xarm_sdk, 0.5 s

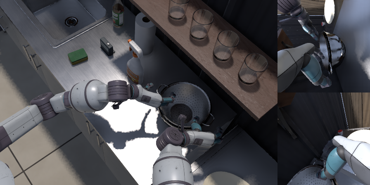R 978 -209 160, 76 35 -55, 37 -93 -7, 82, tips 21 5 153, 30 107 154, 6 108 155. L 921 48 163, 80 26 -54, -31 95 -1, 86, tips 21 -4 154, 30 -110 155, 6 -110 155. Camera 357 -415 1388, 34 37 -87, 78 -62 4
right.set_servo_cartesian([977.8, -208.6, 159.7, -173.3, -56.2, 16.4])
right.set_gripper_position(584)
right.move_thumb(21.4, 5.4, 153.0)
right.move_index(29.9, 107.4, 154.4)
right.move_middle(5.8, 107.7, 154.6)
left.set_servo_cartesian([921.4, 48.0, 163.1, -178.8, 57.6, -160.9])
left.set_gripper_position(612)
left.move_thumb(21.0, -4.3, 153.7)
left.move_index(30.3, -110.1, 155.0)
left.move_middle(6.1, -110.5, 154.6)

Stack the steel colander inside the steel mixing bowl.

right.set_servo_cartesian([933.5, -229.2, 236.1, -173.1, -56.0, 16.4])
right.set_gripper_position(620)
right.move_thumb(21.3, 3.9, 153.0)
right.move_index(29.9, 111.4, 154.4)
right.move_middle(5.8, 111.6, 154.6)
left.set_servo_cartesian([874.2, 33.5, 239.9, -179.0, 57.5, -161.0])
left.set_gripper_position(622)
left.move_index(30.2, -110.6, 154.9)
left.move_middle(6.2, -111.1, 154.6)
